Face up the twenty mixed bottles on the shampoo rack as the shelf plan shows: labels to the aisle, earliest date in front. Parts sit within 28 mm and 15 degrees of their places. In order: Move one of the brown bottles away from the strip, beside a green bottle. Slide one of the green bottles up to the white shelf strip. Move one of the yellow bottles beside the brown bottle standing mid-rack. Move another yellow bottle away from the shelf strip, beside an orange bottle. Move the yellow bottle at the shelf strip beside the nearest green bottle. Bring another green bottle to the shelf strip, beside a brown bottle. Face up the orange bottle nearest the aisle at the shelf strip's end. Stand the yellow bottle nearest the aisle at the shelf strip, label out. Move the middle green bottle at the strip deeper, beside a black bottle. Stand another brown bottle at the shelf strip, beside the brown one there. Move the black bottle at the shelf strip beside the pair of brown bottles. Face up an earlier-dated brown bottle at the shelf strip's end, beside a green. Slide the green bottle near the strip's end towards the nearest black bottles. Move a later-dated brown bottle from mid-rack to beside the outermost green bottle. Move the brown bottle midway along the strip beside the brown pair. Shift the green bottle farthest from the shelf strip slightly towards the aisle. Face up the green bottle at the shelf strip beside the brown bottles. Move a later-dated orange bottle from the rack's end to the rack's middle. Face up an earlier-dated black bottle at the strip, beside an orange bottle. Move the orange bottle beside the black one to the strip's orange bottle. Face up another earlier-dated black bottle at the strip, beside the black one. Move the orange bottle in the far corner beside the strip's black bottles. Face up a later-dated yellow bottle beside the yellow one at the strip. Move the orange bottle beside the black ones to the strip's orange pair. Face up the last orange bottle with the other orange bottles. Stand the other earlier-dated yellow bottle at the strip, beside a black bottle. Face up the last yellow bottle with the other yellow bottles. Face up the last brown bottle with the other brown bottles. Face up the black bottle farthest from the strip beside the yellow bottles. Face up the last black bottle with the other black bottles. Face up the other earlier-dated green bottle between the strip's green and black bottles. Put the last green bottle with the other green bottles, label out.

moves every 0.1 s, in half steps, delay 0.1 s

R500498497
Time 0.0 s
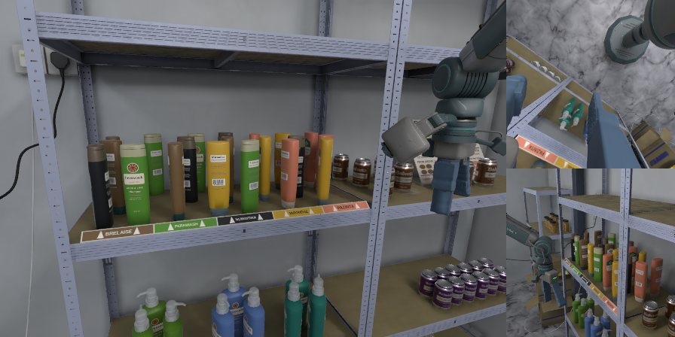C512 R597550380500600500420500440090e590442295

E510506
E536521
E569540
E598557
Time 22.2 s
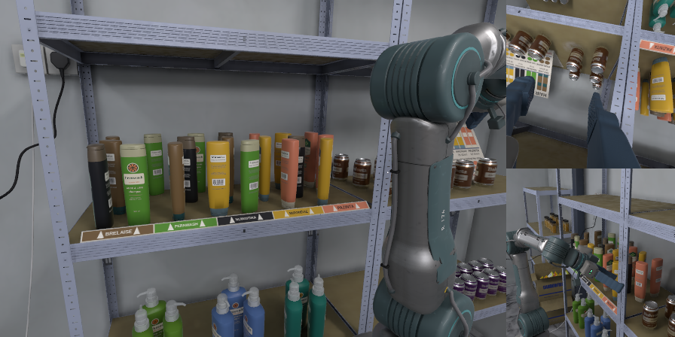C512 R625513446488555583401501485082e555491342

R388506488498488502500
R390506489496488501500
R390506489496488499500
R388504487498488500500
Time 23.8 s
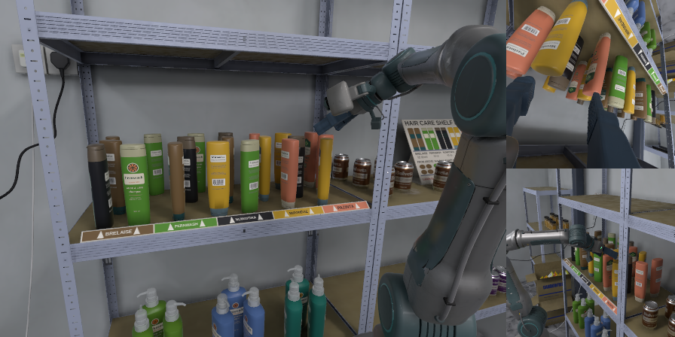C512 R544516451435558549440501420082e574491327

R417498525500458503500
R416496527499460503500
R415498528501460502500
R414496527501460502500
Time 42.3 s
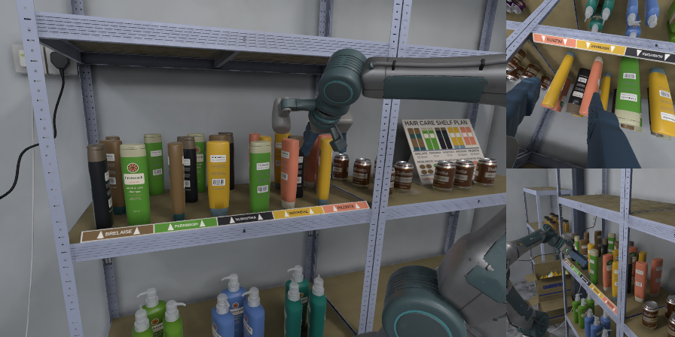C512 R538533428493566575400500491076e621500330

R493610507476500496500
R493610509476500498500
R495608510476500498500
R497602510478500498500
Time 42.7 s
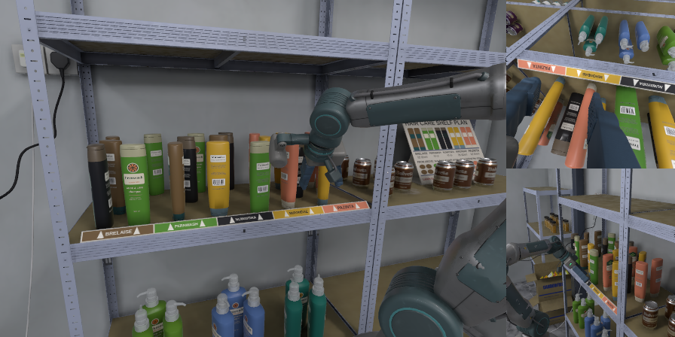C512 R537556430495578563400500492075e610496329

R497596510480500498500
R497580508484500500500
R497558506488500501500
R500528502
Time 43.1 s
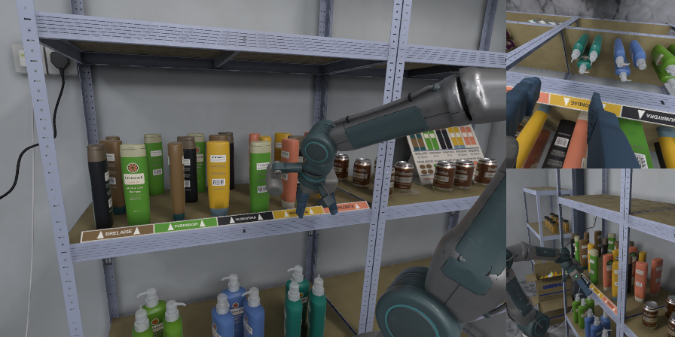C512 R536575432496585552400500492075e600492334

R500508498498500500500
hold
hold
hold
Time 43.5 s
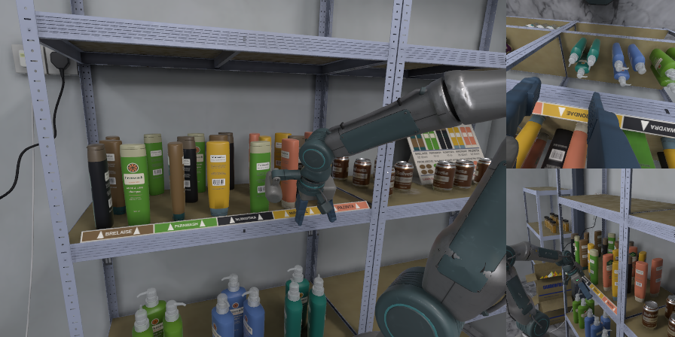C512 R536578432496586550400500492076e600492334

R502476496504500500500
R503452494510500501477
R503426490514500501500
R505410488518500502500
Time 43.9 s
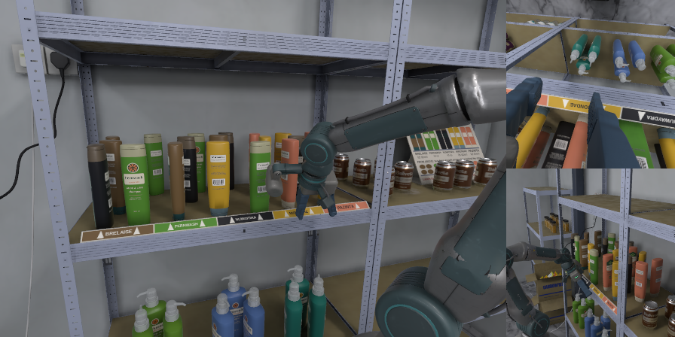C512 R536569431496583555400500492055e605494331

R505398488520500502500
R505396488522500502500
R503394488522500502500
R503394488522500500500
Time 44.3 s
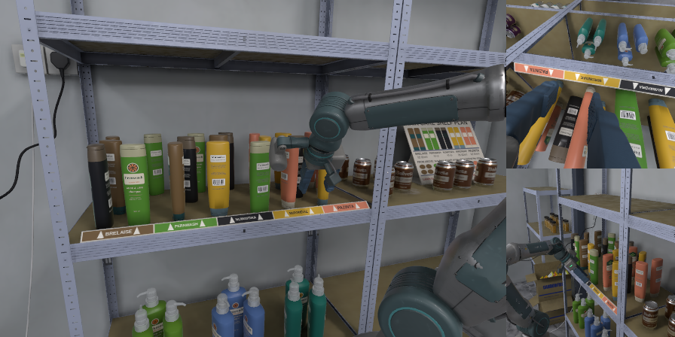C512 R537548428494574567400500492053e616499329

R503394492520500500500
R502394500520500502500
R494400523520500502500
R483412547520500502500
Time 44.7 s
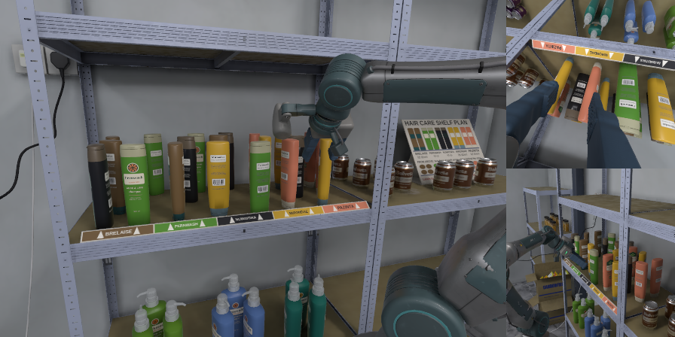C512 R538525429493563577400500491053e621500332

R465438569514500499500
R451460578510500499500
R439482584506498501500
R437494584
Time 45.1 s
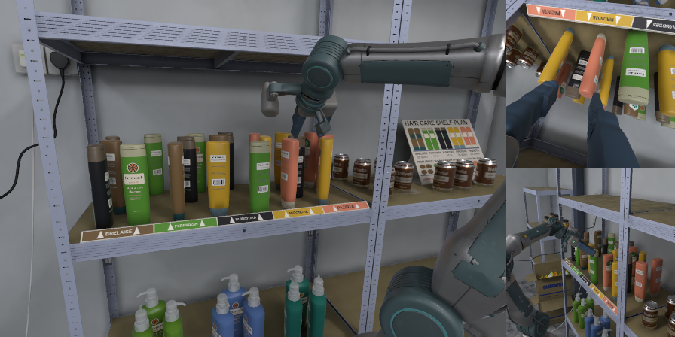C512 R528516444493558581400501491052e607493335

R436500583502498500500
R434500583502498500500
R437500579502496500500
R441500574
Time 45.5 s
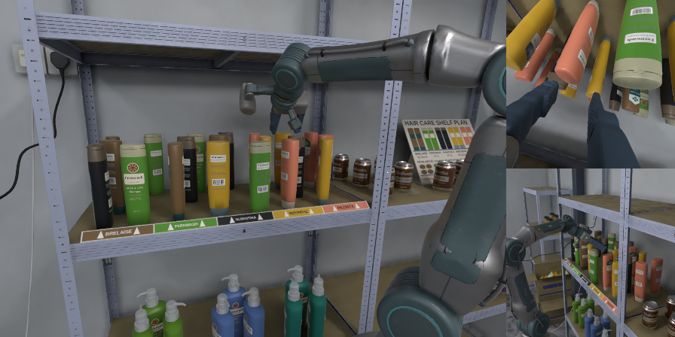C512 R515516462492558581401501490052e590488346

R454500561
R466502544
R483500522
hold
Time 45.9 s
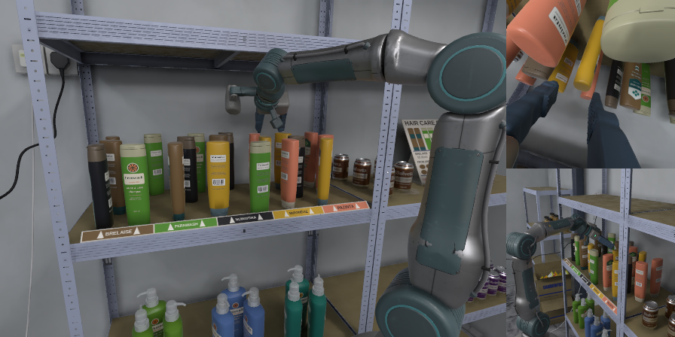C512 R507516471492557581401501489052e581487354

hold
R502498498500498500500
hold
hold
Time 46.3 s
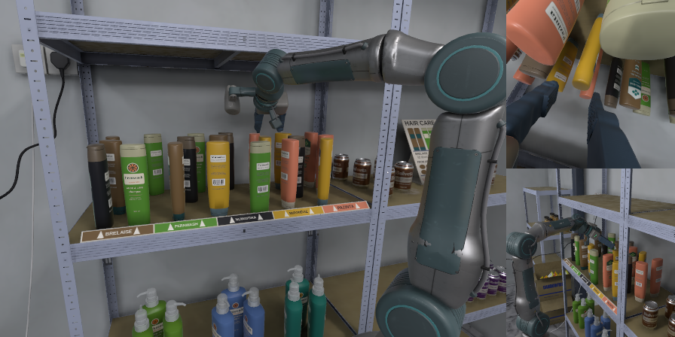C512 R507516472491557581401501488053e581487354

hold
R500518514492500501500
R498536528486500500500
R497546538482500500500
R498544534482500498500
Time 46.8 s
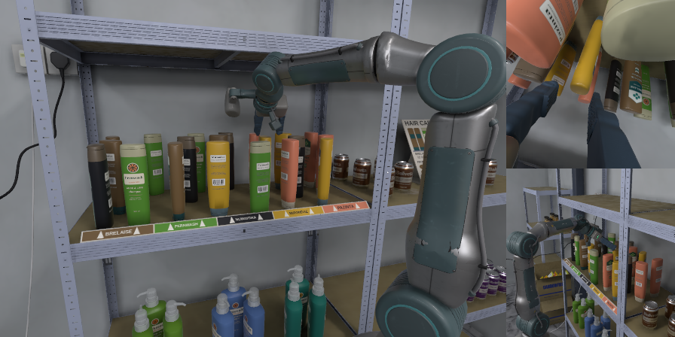C512 R507521476491563577401500488052e577487358

R501536528484500498500
R501530522486500498500
R506520517490500499500
R507514511494500499500
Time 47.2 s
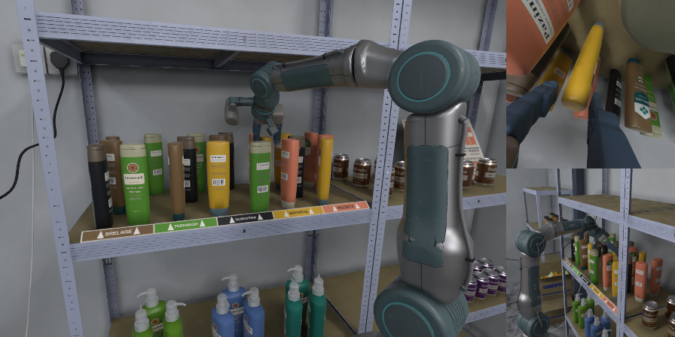C512 R506529482492571570401500488052e572487365

R507504505
R504500500498500500500
hold
R502498498500500500460
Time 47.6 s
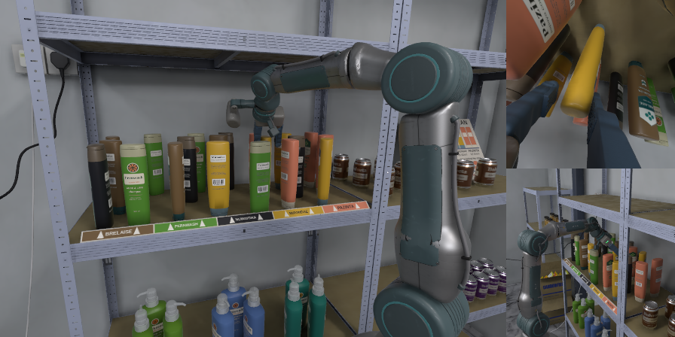C512 R507531483492573568401500488053e571488366

R502498498500500500460
R502498498500500500460
R502498498500500500460
R502498498500500500490
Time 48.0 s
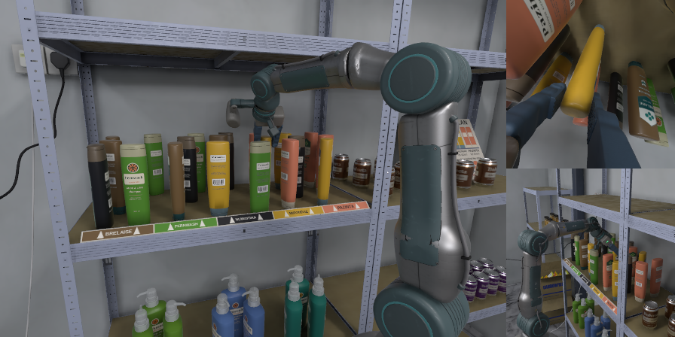C512 R507531483492573568401500488039e571488366

R502498498500500500490
R502496498500500500490
R502484498
R502472498
R502474496
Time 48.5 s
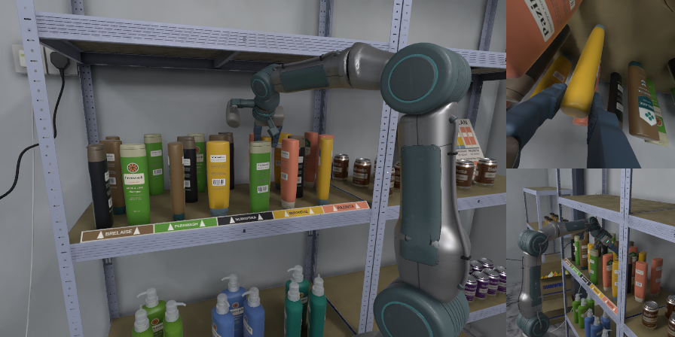C512 R507529484492573568401500488039e571488366

R502484496
hold
hold
hold
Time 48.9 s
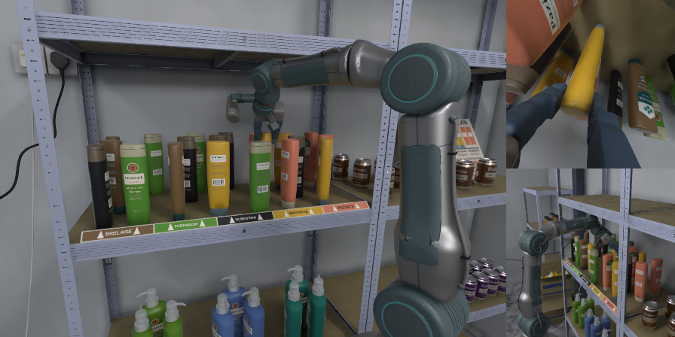C512 R507527483492573568401500488039e571488366

R497494496502492500500
R489494493502482500500
R483494490500474500500
R482496487498470500500
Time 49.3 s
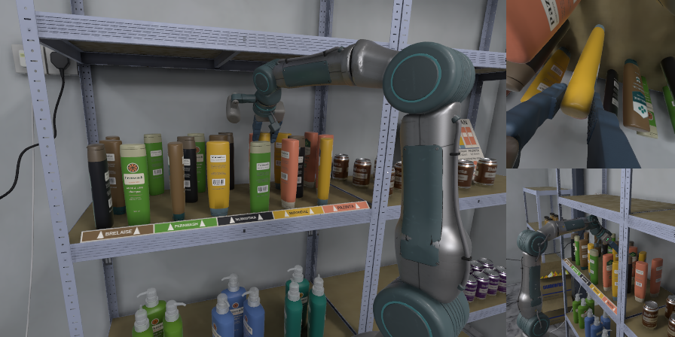C512 R505527482484573567403500477039e572487364

R481496485500466500500
R480496482501464498500
R480496480501462498500
R480496482500462500500
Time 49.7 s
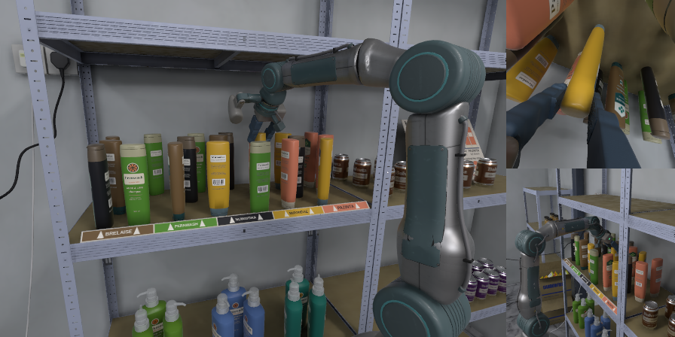C512 R500527479468573560412500453039e574487363

R483496481500462500500
R483494482500464500500
R481494481500464500500
R481496482501462498500
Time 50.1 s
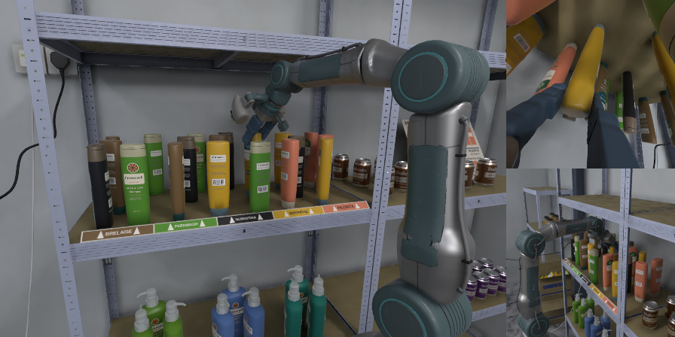C512 R496527476453573549428500431039e574487363

R483496481501462499500
R484496482500462500500
R484496482500462500500
R484496484500462500500
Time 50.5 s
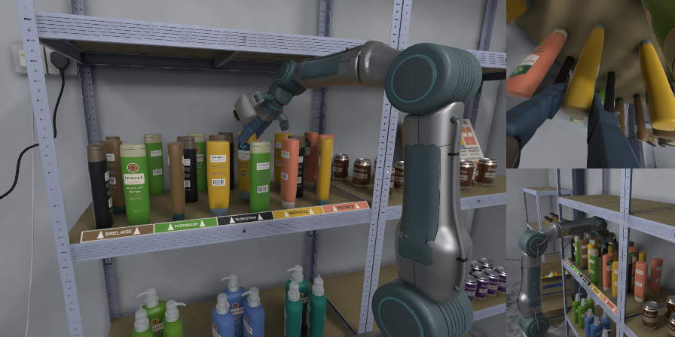C512 R492527473441573534450500414039e573488367

R483496482500464500500
R485496483502464499500
R487496484502462499500
R487496485500462500500
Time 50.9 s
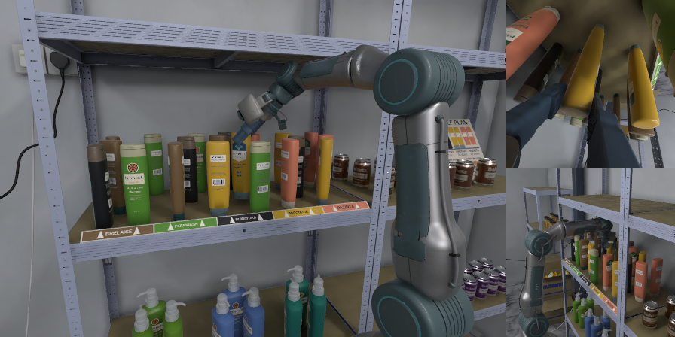C512 R488527469435574517475501403039e570488373

R486496487500464500500
R487496486500464500500
R486496487500462502500
R488498491500462502500
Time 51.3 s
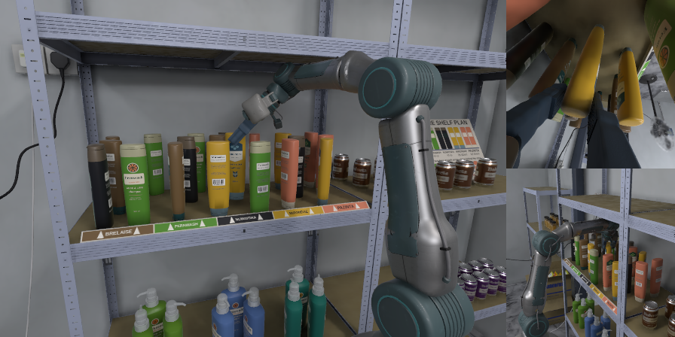C512 R485527467432574499502500400039e567491382

R488498492500468500500
R491496491502472500500
R493500491502478500500
R497504495500486500500
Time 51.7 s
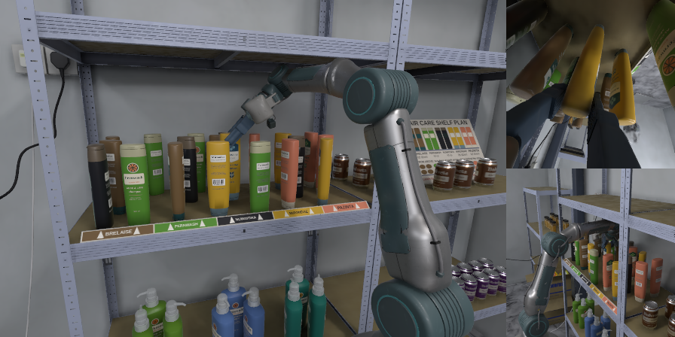C512 R482527466434574485523500403039e563494390

R499508498500494500500
R501508498
R503508497
R502508499
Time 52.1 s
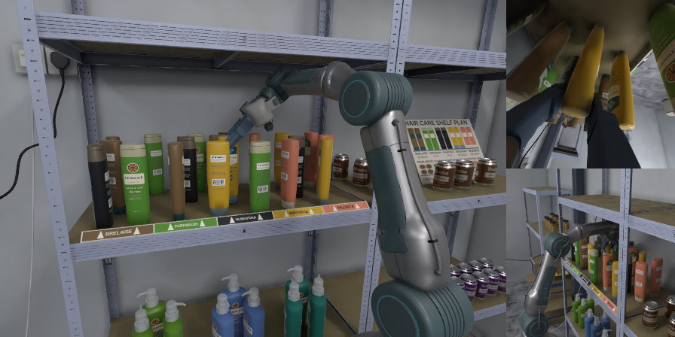C512 R482530466435574483526500403039e562494391

hold
hold
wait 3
R503500497500500500515
R504500495500500500507
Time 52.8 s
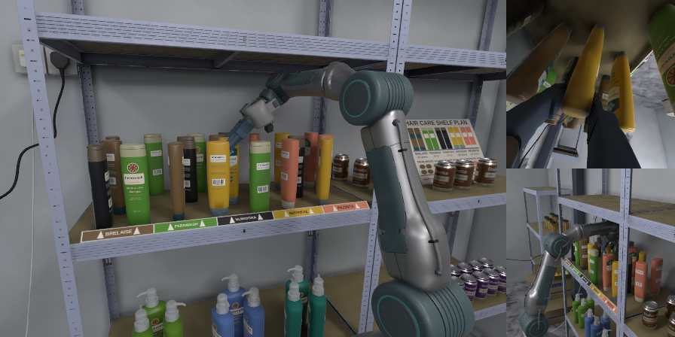C512 R482531466434573483526500403039e563494391

R502500492
hold
hold
hold
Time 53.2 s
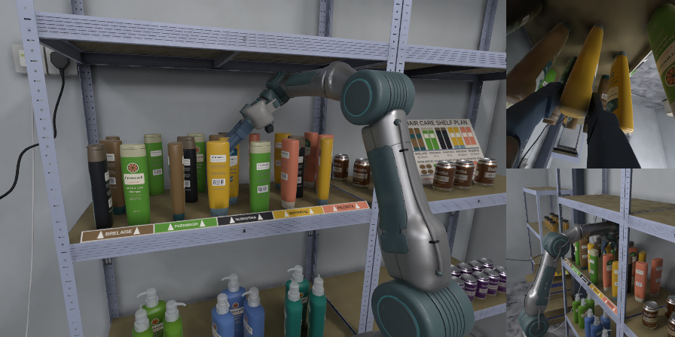C512 R482531465435574483526500403046e563494390

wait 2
R516480502498500508500
R529462506496500514500
R537450508495500519500
R538450506495500519500
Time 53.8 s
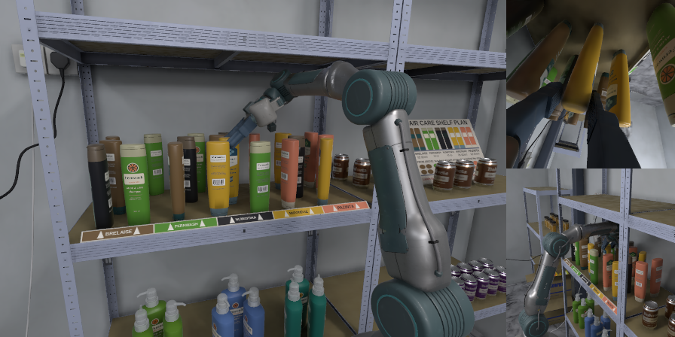C512 R485526466430569481526500403046e565494391

R535452501495500519500
R531454485495502517507
R512470456497506512500
R494484426498510506500
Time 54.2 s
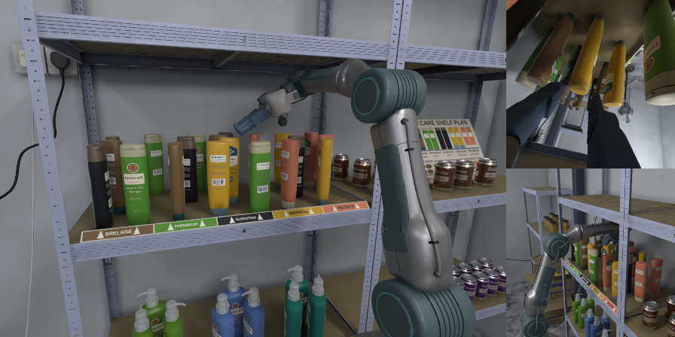C512 R492517465421559480524500403046e570491386

R483494409500512502500
R481498408500512500500
R485498422500510498500
R490498441500508498500
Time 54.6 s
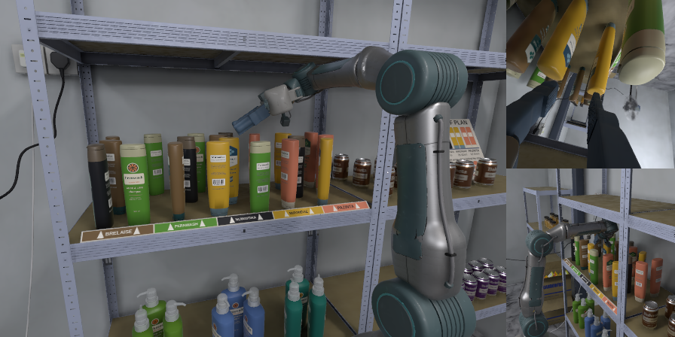C512 R488516447419557487516500401053e575487366

R497498469
R500498488500502500500
hold
hold
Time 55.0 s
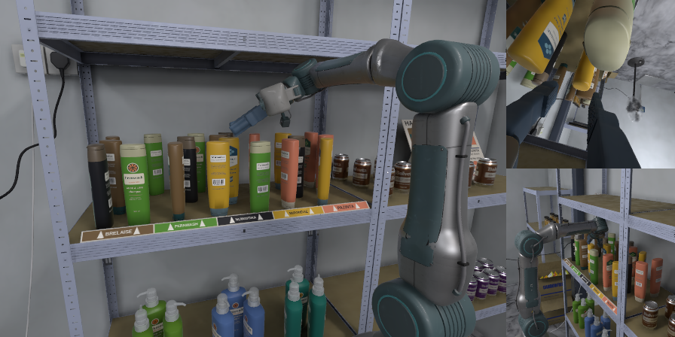C512 R487516442419557490513500401053e576487361

hold
R486516496501498492500
R471534494504498484500
R461544493505500480500
